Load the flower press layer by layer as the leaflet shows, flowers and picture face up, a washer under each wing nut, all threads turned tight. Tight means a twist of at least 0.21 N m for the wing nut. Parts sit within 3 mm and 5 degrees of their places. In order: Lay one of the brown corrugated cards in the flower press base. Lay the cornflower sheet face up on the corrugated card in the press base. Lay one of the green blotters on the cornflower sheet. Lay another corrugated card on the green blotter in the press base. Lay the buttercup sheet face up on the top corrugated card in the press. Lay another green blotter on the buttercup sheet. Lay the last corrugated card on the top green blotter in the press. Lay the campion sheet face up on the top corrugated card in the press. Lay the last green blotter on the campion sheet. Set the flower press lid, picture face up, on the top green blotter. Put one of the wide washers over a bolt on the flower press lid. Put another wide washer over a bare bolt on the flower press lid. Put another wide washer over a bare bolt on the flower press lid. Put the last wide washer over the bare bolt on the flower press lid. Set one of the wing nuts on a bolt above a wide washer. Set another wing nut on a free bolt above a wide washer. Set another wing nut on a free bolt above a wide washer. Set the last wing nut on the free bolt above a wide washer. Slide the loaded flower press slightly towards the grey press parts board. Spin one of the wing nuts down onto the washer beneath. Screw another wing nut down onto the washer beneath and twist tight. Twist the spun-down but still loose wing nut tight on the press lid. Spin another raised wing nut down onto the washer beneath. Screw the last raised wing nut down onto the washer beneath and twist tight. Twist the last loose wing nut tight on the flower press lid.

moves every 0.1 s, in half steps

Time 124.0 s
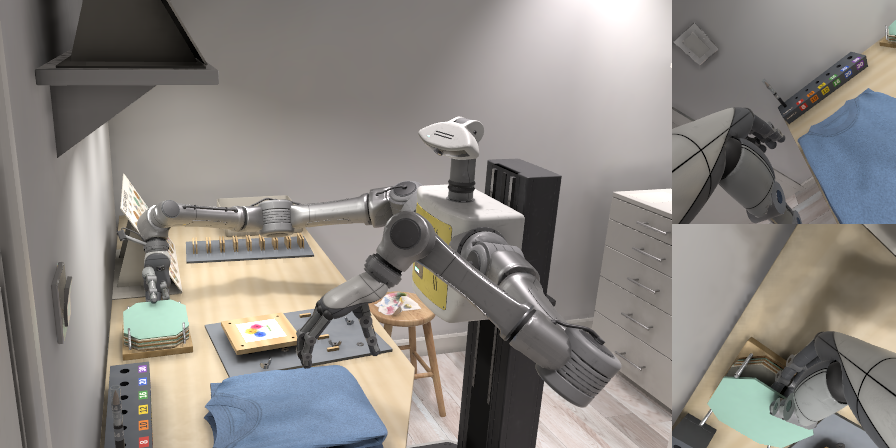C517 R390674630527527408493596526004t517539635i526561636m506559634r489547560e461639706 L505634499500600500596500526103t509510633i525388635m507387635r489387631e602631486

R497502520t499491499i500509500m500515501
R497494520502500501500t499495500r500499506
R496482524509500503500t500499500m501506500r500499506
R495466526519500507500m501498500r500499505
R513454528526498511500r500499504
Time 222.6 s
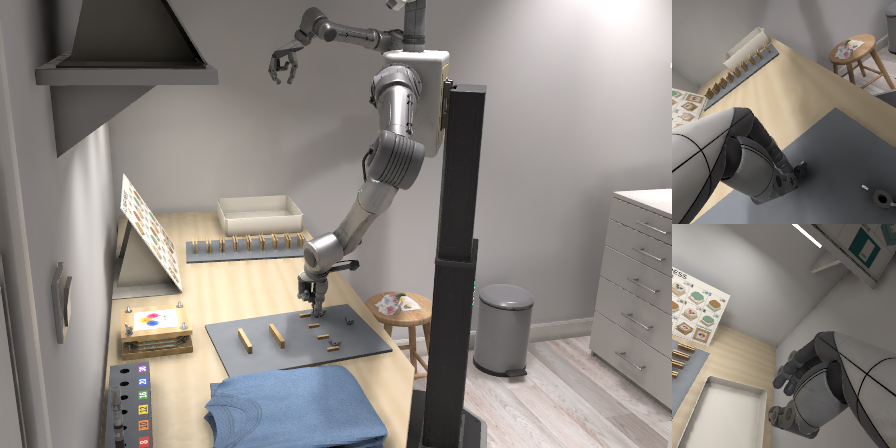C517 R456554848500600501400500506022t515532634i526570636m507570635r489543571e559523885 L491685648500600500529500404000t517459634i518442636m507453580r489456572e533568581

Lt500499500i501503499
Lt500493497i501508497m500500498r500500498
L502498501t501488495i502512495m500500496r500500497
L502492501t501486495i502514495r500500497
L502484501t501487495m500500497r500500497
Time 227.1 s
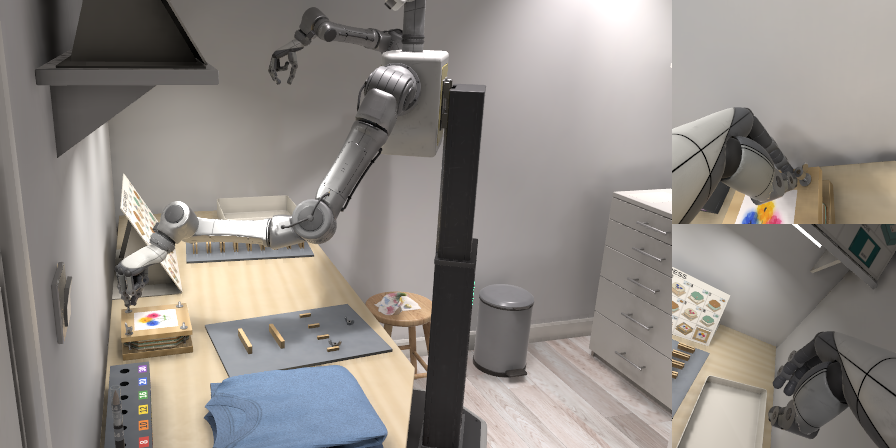C517 R456554848500600501400500506022t515532634i526570636m507570635r489543571e560523885 L378669621488599492570514570000t517457634i518444636m507452568r489454560e491622642

Lt501487495
Lt501487495
Lt501487495
L503498499t501487495
Lt501487495
Lt501488495
Lt501488495
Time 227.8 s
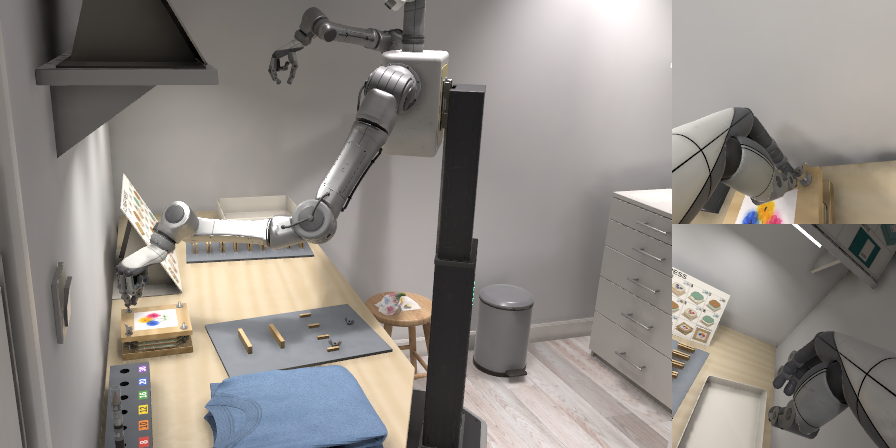C517 R456554848500600501400500506022t515532634i526570636m507570635r489543571e560523885 L378668621488599492570514570000t517457634i518444636m507452568r489454560e491622642

Lt501487496
Lt501487496
L503500497
L503502497499502502500
L501504496
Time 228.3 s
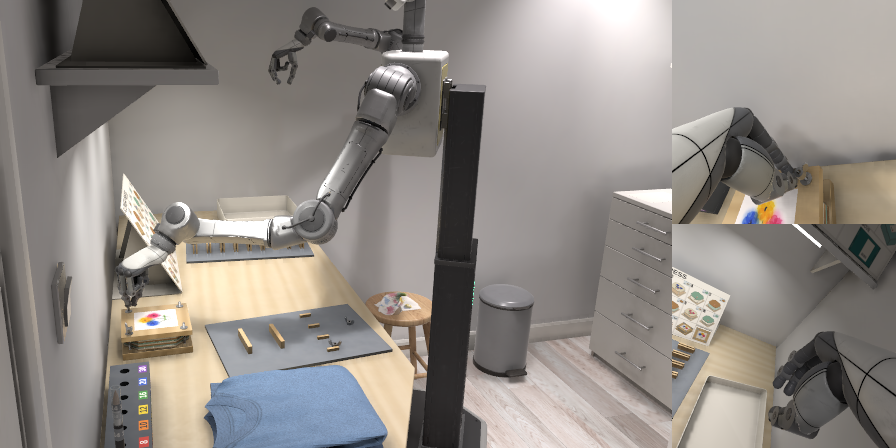C517 R456554848500600501400500506022t515532634i526570636m507570635r489543571e560523885 L378669621487599492571515569000t517458634i518444636m507452568r489454560e491622642

L501506496
L503506499
L502508501
L502506501
hold
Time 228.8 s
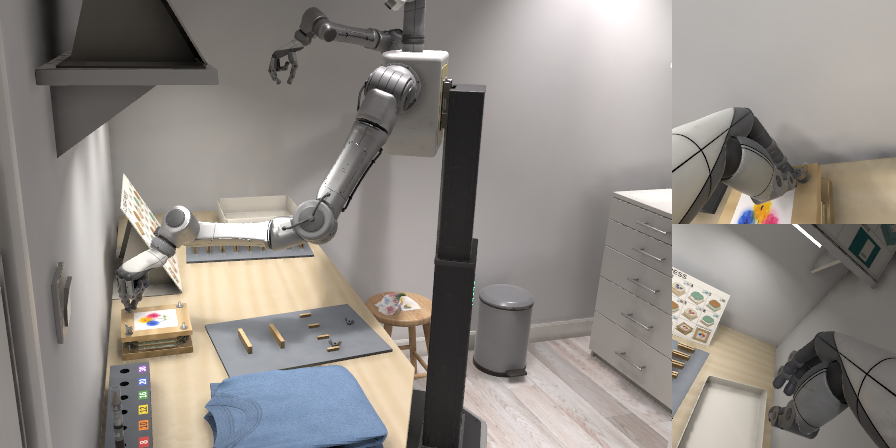C517 R456554848500600501400500506022t515532634i526570636m507570635r489543571e560523885 L378671621487599492571515569000t517457634i518444636m507452568r489454560e491622642

hold
L503498499t500494498i501507497
Lt500501500i500501500
Li500499500
L503496499t500501500
Lt500501500i500500499
L503494499t500501500i500498500
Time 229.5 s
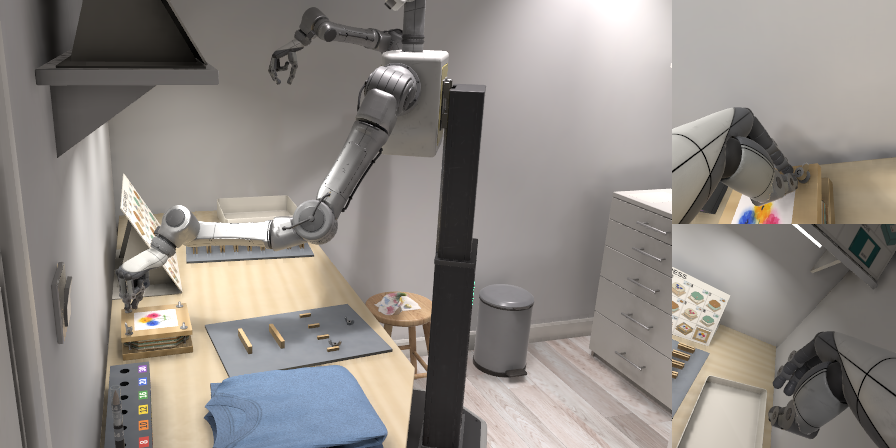C517 R456554848500600501400500506022t515532634i526570636m507570635r489543571e560523885 L378671620487599492571515569000t517459634i518443636m507452568r489454560e492622642

L503486499t499505500i499492500m500500501
L503478499t499507500i499487498m500501506r500502505
L502468501t499505500i499490498r500503507
L508464501500504500500t500502500i500496500m500503505r500502508
L536478494501520498500t500499500i500501501m500502504r500501506
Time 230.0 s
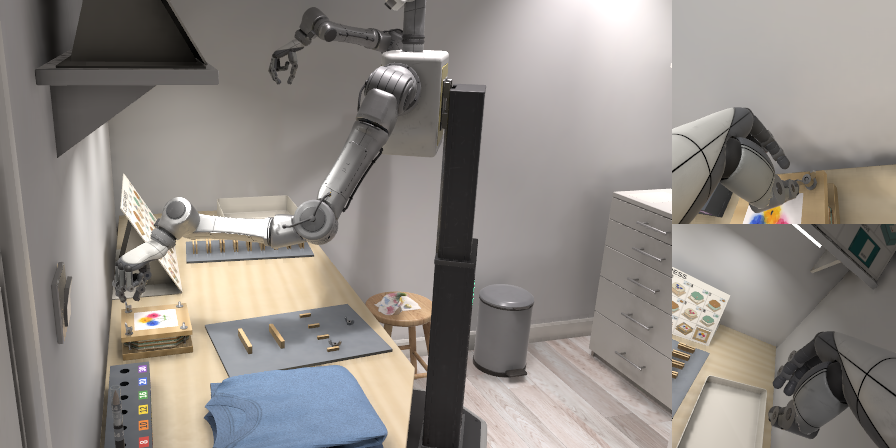C517 R456554848500600501400500506022t515532634i526570636m507570635r489543571e560523885 L379665621487599492571515568007t516466634i517432635m507453574r489456567e492622641

L570496489500538494500m500501504e577508434
L585504488500548494500r500500502e593500416
L587504488500550494500
L587504488500550494500m499499502
L586504490500550494500
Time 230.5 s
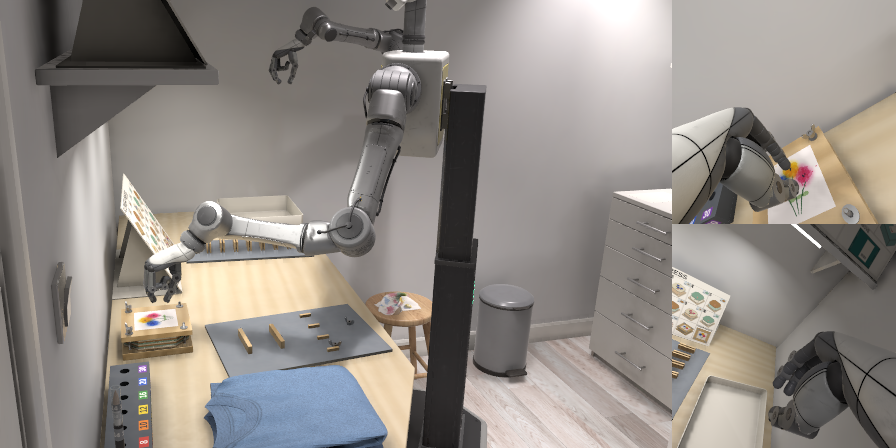C517 R456553848500600501400500506022t515532634i526570636m507570635r489543571e560523885 L400665618490599496594511534004t516465634i517434635m507454579r489457571e516621621

L586506490503550492500
L586506490503550492500m500499501
L586504490500550494500
L587504488502550494500
L587504488502550494500
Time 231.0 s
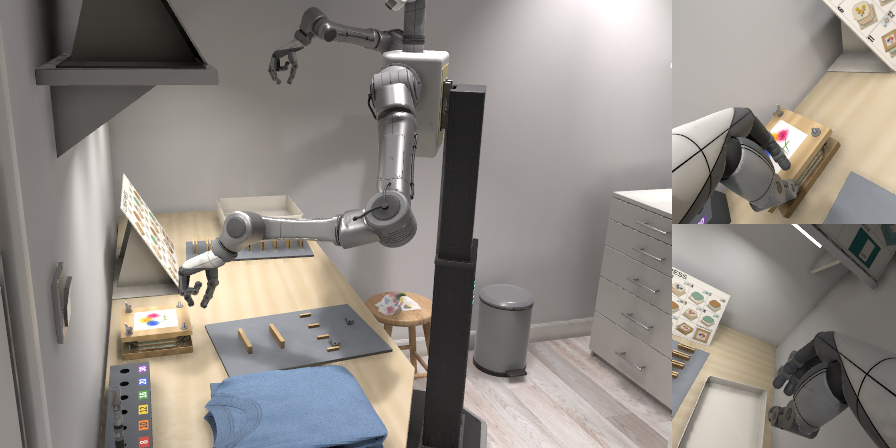C517 R456554848500600501400500506022t515532634i526570636m507570635r489543571e559523885 L423666616494600499599506488005t516465634i517434635m507453580r489457571e536603598

L588504491500550494500
L588504491500550494500
L586504490502550494500
L586504490501552496500
L587504488501550496500e448358462
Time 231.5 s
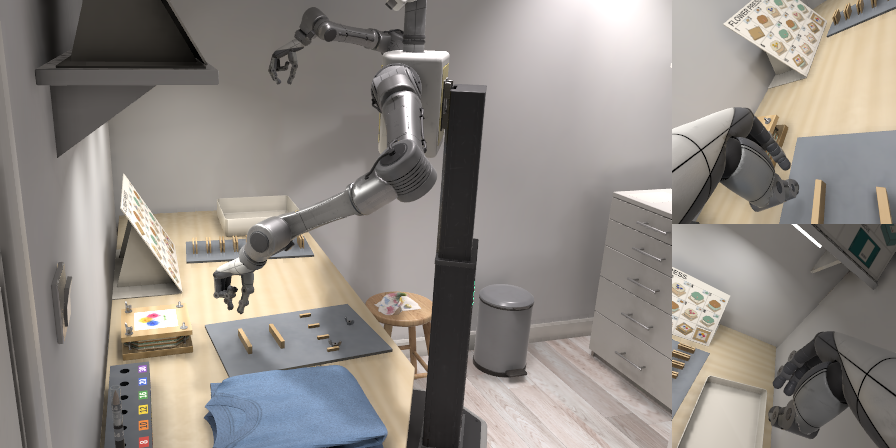C517 R456554848500600501400500506022t515532634i526570636m507570635r489543571e559523885 L446668614498600500582502443005t516465634i517434635m507453580r489457571e538570581

L588504485499548496500e469406480
L589504487499548497500e515464493
L587502493501550498500e545504499
L587500493503552499500e548514502
L588502491501550496500
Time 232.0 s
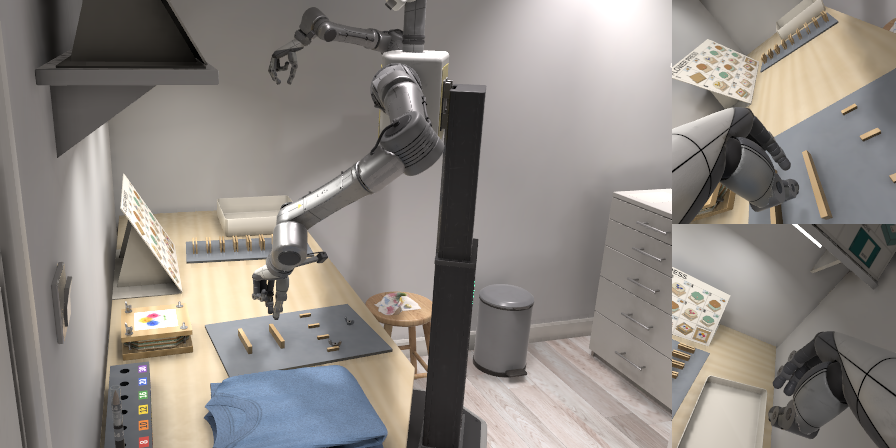C517 R456554848500600501400500506022t515532634i526570636m507570635r489543571e559523885 L469669611498600500548501412005t516465634i517434635m507453580r489457571e542559579

L586504490501550496500
L586506490501550498500
L586506490501550498500
L586506490499550497500e513486498
L582510491499550497500e505486498
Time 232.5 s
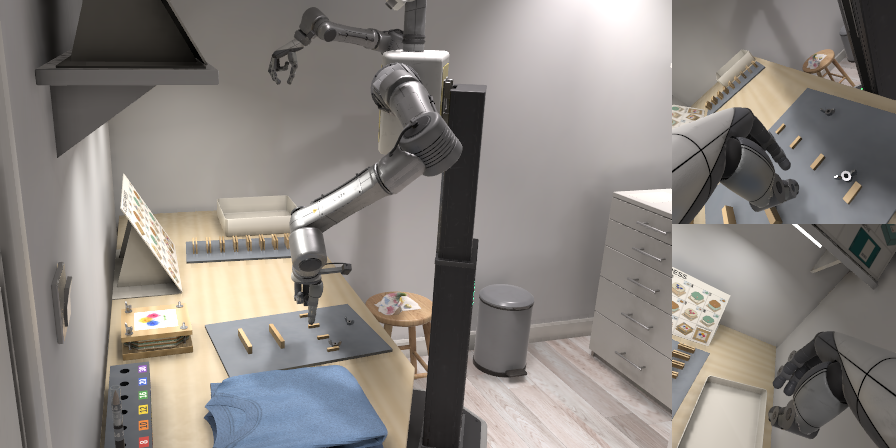C517 R456554848500600501400500506022t515532634i526570636m507570635r489543571e559523885 L492670609499600500503500400005t516465634i517434635m507453580r489457571e550558579

L562526492499550497500e491512501
L540540495501546498500e483532505
L520530497500528500500
L508512496498510499500
L504502499
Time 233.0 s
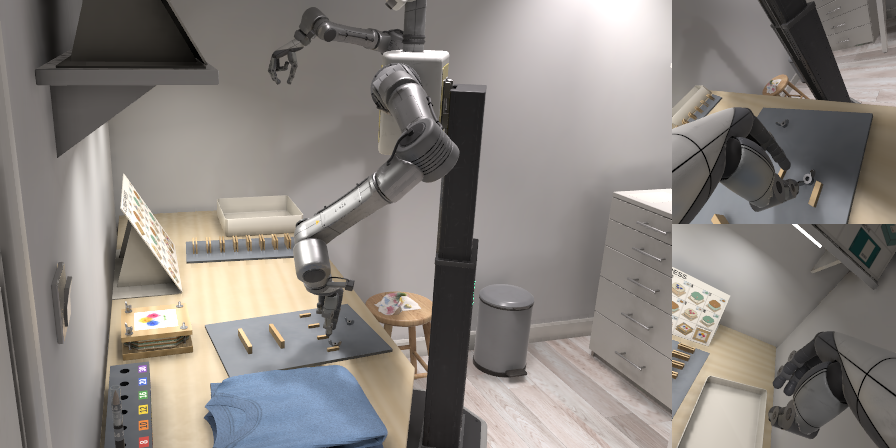C517 R455554848500600501400500506022t515532634i526570636m507570635r489543571e559523885 L502677608500600500472500404005t516465634i517434635m507453580r489457571e549562579

hold
L502498501500500500500
hold
L500500500
L500512500500490500500
